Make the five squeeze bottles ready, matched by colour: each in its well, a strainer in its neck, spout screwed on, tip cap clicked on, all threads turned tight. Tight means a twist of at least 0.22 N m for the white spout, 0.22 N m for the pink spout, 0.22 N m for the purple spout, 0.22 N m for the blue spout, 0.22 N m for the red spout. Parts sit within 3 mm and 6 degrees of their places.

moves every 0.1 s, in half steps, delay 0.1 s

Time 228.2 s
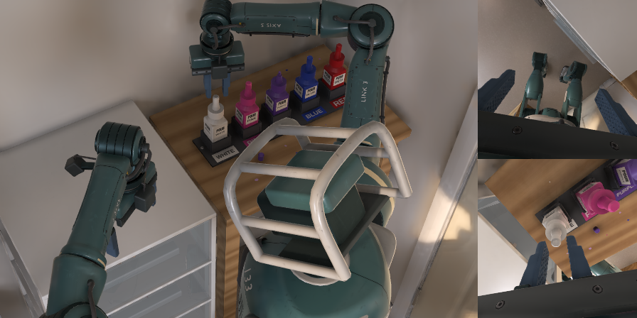C550 R496792540500600500598500518026e569735527 L460769434500600500544501590110e451727360

R586520464e589542500
R597540458500502500500e600568503
R584562462e586586509
R562578471e561584509
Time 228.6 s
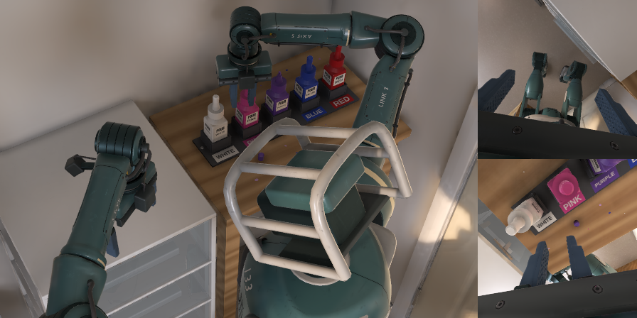C550 R512796533499600500599501517026e587743528 L460769434500600500544500590110e451727360

R534586483
R514588491
R504586499
R501580501
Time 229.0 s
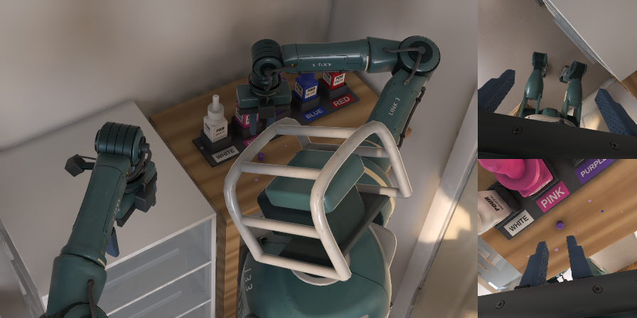C550 R520813529499600500599500517026e595757530 L460769434500600500544500590110e451727360

R501560501
R501540499
R501520499
hold
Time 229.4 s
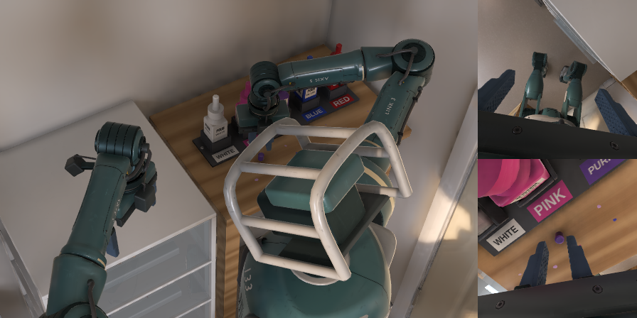C550 R520826529500600500599500517026e594760531 L460769434500600500544501590110e451727360

R499500501
hold
hold
R503514500
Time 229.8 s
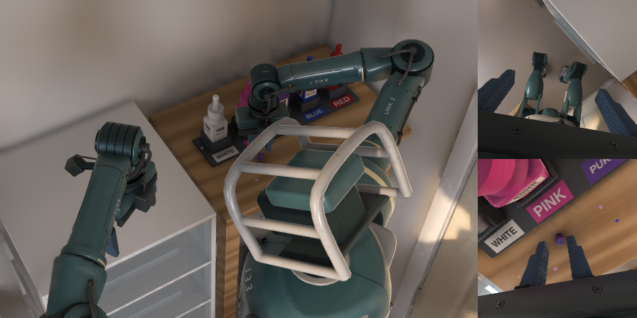C550 R520827529500600500599500517026e594760531 L460769434500600500544501590110e451727360

R504528499
R504530499
R501524499
R500514500
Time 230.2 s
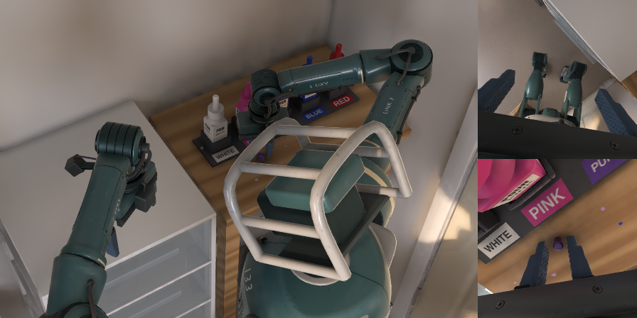C550 R521832529500600500599500517026e594761532 L460769434500600500544501590110e451727360

hold
hold
R500500500500498500474
hold
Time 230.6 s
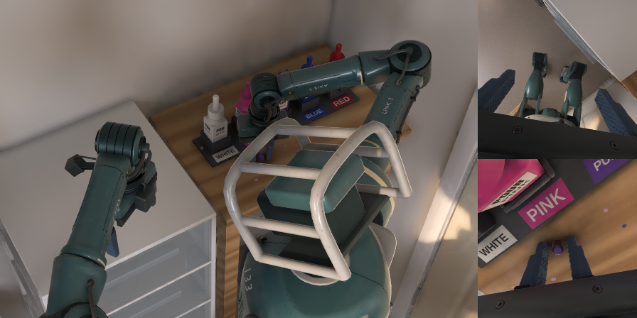C550 R521833529500600500599500517026e594761532 L460769434500600500544501590110e451727360

hold
hold
hold
hold
R500490500
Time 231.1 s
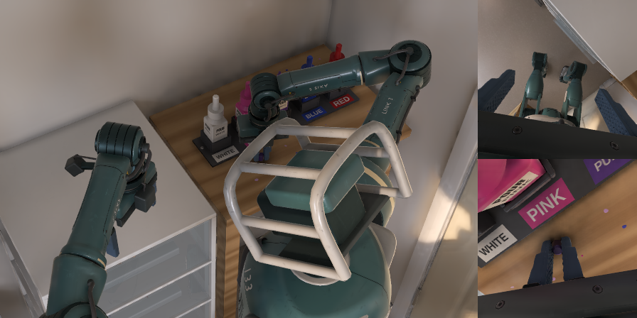C550 R521833529500600500598500518013e594761532 L460769434500600500544501590110e451727360

R500476500
R500454503
R502436507
R507422521
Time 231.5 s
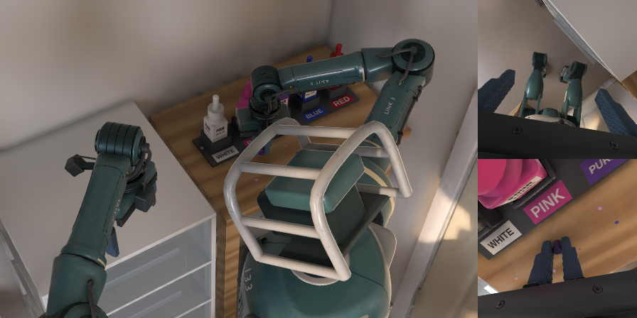C550 R521826529500600500598500518013e595759531 L460769434500600499544501590110e451727360

R512418539499498499500
R518416562499496499500
R522418578500496500500
R525418586500496500500
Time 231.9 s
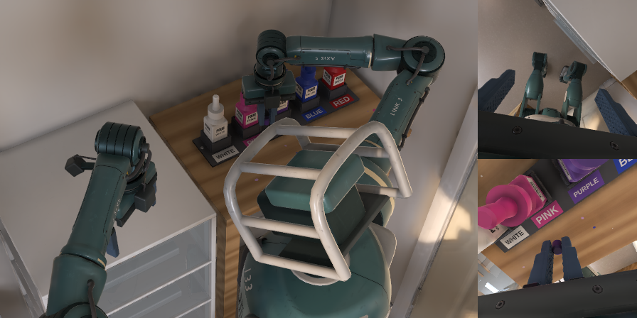C550 R524809539500600500598500520013e597755528 L460769434500600500544501590110e451727360

R527422587501496499500
R525438580501496499500
R522456569
R516478549
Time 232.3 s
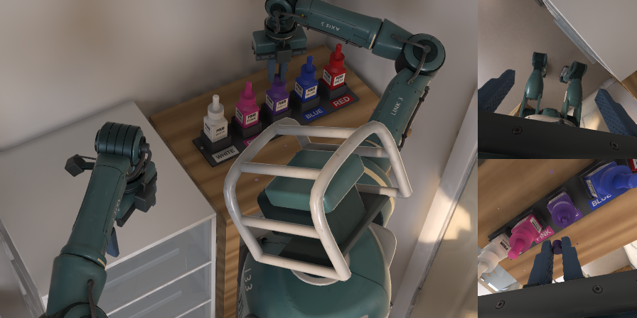C550 R529794557500600500597500522013e597753527 L460769434500600500544501590110e451727360

R509492531
R504500516
R501500504500498500500
R500500500
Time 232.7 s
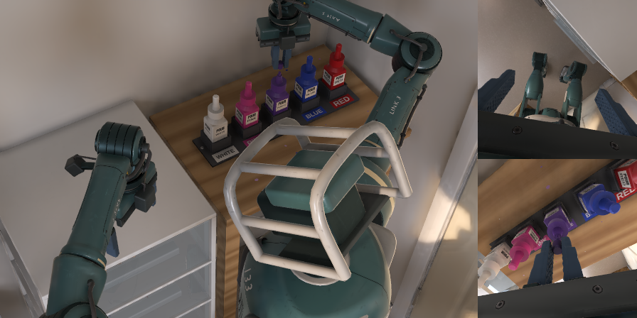C550 R530792563500600500597500523013e595752528 L460769434500600500544501590110e451727360

R500500500500500500500
hold
R501508501
R501514501
R500518500
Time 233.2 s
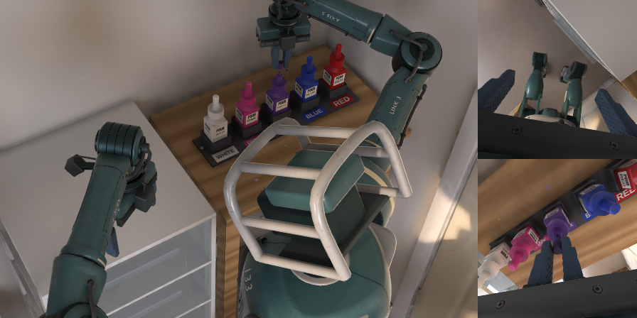C550 R531793563500600500597500523013e595753528 L460769434500600500544501590110e451727360

R499520499
R500520500
R500514500
R500508500
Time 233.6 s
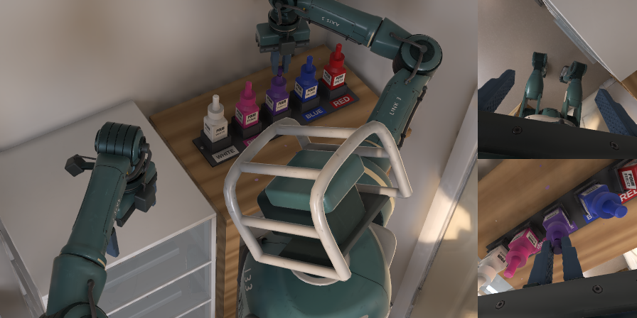C550 R530797563500600500597500523013e596755529 L460769434500600500544501590110e451727360

hold
hold
hold
R500508500
R500514500
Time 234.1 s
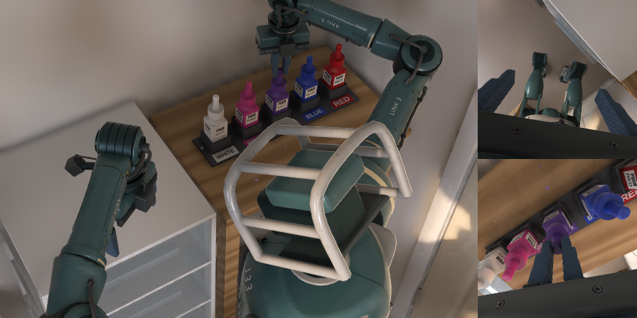C550 R530798563500600500597500523013e596755529 L460769434500600500544501590110e451727360

R500522500
R500528500
R501530501
R501530501
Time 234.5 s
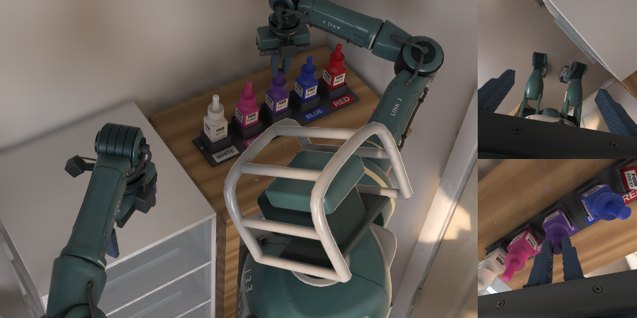C550 R530798563499600501597501523014e597755528 L460769433500600500544500590110e451727360

hold
hold
hold
R500512500
R500502500497500497513
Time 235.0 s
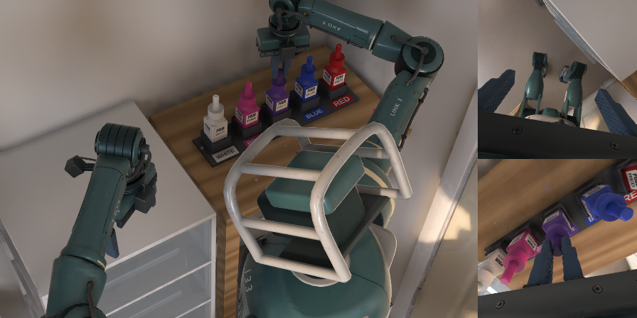C550 R530799563499600501597501523013e597756528 L460769433500600500544500590110e451727360

R500500500499500499500
hold
hold
R500498500500500500524
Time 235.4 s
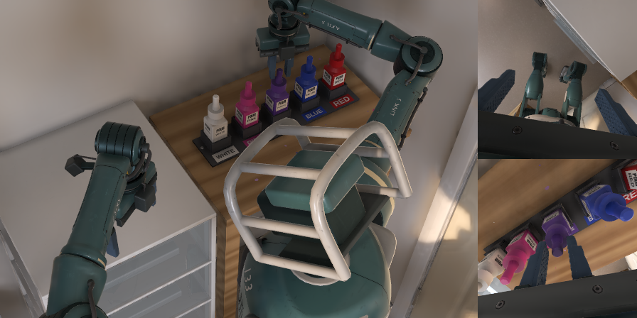C550 R530799563500600500597500523026e596756529 L460769434500600500544501590110e451727360

R500488500
R501472499
R506448491e500466486
R511428480e501438470
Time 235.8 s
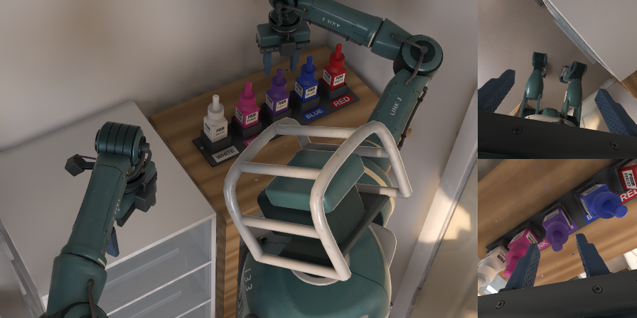C550 R531795562500600500597500523050e596755528 L460769434500600500544501590110e451727360

R518418467e509436462
R524422459e515440453
R522440463e514452457
R514462474e507464467
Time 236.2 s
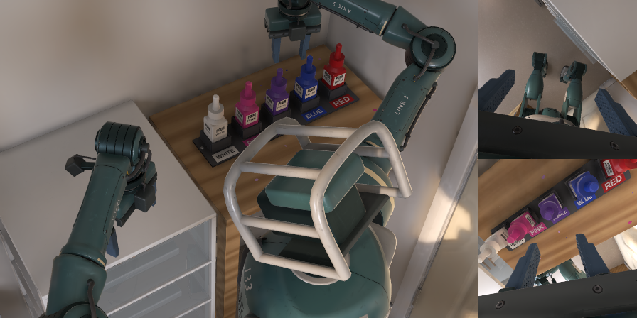C550 R535779556500600500597500523050e598742521 L460769434500600499544501590110e451727360

R506482489e501478482
hold
hold
hold
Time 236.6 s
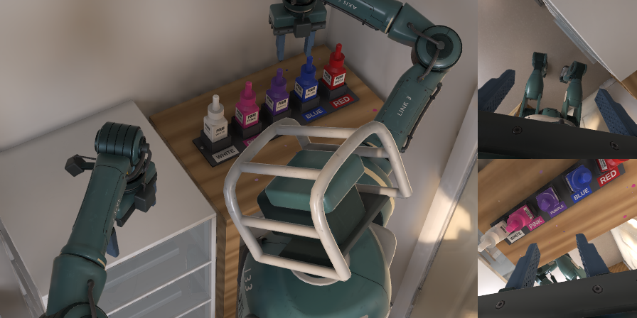C550 R536775553500600500597500523050e599737516 L460769434500600499544501590110e451727360

hold
hold
hold
hold
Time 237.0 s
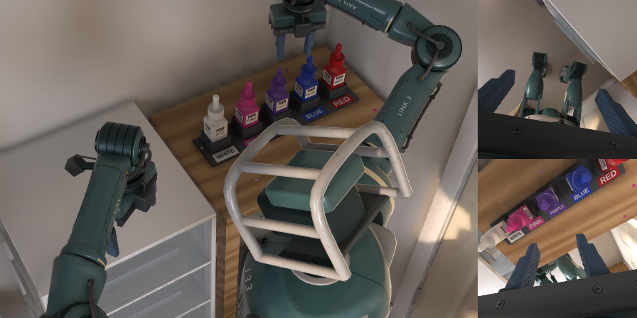C550 R536775553500600500597500523050e599737516 L460769434500600500544501590110e451727360

hold
hold
hold
hold
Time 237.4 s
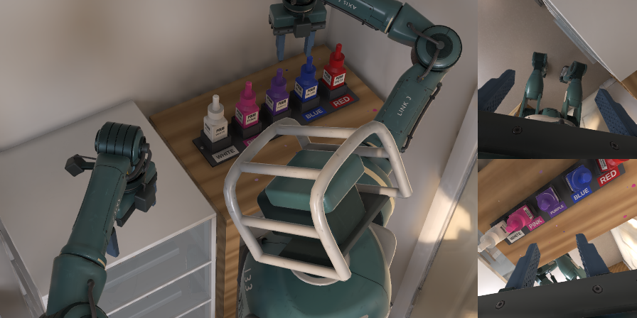C550 R536775553500600500597500523050e599737516 L460769434500600500544501590110e451727360

done
